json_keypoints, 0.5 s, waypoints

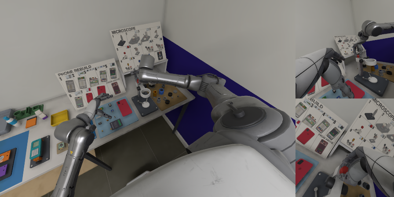R 696 -280 202, 1 1 -100, 100 -8 1, 20, tips 16 33 133, 26 66 134, 7 73 136, -11 47 60. L 552 -30 222, 19 -66 -73, -80 33 -50, 104, tips 9 10 133, 25 -112 135, 7 -113 135, -11 -113 131. Base. Head -29 50. Camera 123 -37 741, 56 -31 -77, -49 -87 0
{"right": {"points": [694.7, -281.3, 322.2, 676.0, -278.6, 202.0, 716.3, -281.8, 202.5], "thumb": [15.7, 32.8, 133.3], "index": [26.1, 65.8, 134.3], "middle": [7.4, 72.9, 135.7], "ring": [-10.7, 47.1, 60.3]}, "left": {"points": [529.8, 48.3, 310.1, 503.2, -9.7, 191.1, 601.7, -51.0, 253.5], "thumb": [8.8, 9.9, 133.1], "index": [24.9, -112.5, 134.8], "middle": [6.5, -112.5, 135.3], "ring": [-11.4, -113.2, 131.3]}, "base": [0.0, 0.0, 0.000], "head": [-0.507, 0.873]}

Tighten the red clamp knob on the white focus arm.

{"right": {"points": [694.4, -281.4, 322.3, 684.8, -279.4, 202.2, 706.7, -281.4, 202.5], "thumb": [18.1, 62.7, 121.8], "index": [23.6, 56.5, 131.1], "middle": [6.0, 51.8, 126.6], "ring": [-10.7, 46.4, 60.6]}, "left": {"points": [529.4, 48.0, 310.4, 502.9, -9.9, 191.3, 601.3, -51.3, 253.7]}, "base": [0.0, -0.1, 0.000], "head": [-0.504, 0.873]}
